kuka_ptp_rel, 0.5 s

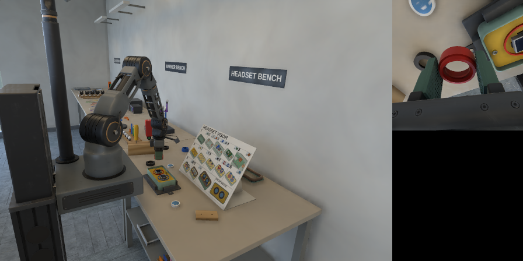R joints -37 39 115 2 26 56, 384 246 95, -1 1 -100, -36 -93 -1, 49. Torso joints 585. Base. Camera -70 -870 610, 50 81 -29, 86 -51 5

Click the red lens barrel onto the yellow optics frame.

PTP_REL {A1 9.13, A2 -4.47, A3 14.11, A4 3.64, A5 -6.99, A6 -32.52}
GRIP(39.1)
